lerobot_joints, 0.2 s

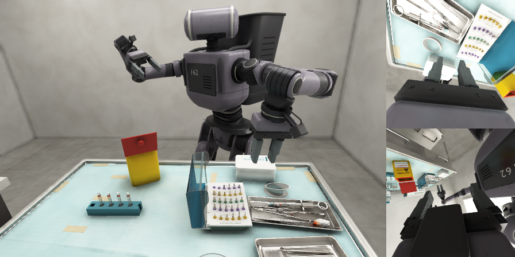R joints 81 38 -47 100 -54 89 -29, 374 -85 324, -26 74 -62, -96 -24 12, 94. L joints 57 84 -46 81 -85 100 54, 380 554 135, 2 -18 -98, 84 -53 11, 38. Torso joints 380. Camera 820 861 435, -53 -76 -37, -80 60 -7
{"right_j1.pos": 81.5, "right_j2.pos": 38.0, "right_j3.pos": -47.4, "right_j4.pos": 99.6, "right_j5.pos": -53.6, "right_j6.pos": 89.5, "right_j7.pos": -29.1, "right_grip.pos": 100, "left_j1.pos": 57.4, "left_j2.pos": 84.1, "left_j3.pos": -46.0, "left_j4.pos": 80.7, "left_j5.pos": -84.5, "left_j6.pos": 100.5, "left_j7.pos": 54.2, "left_grip.pos": 41, "t1.pos": 379.7}

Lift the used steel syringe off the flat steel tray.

{"right_j1.pos": 81.5, "right_j2.pos": 38.0, "right_j3.pos": -47.4, "right_j4.pos": 99.6, "right_j5.pos": -53.6, "right_j6.pos": 89.5, "right_j7.pos": -29.1, "right_grip.pos": 100, "left_j1.pos": 56.3, "left_j2.pos": 85.4, "left_j3.pos": -46.9, "left_j4.pos": 84.0, "left_j5.pos": -89.8, "left_j6.pos": 99.2, "left_j7.pos": 73.0, "left_grip.pos": 41, "t1.pos": 379.7}
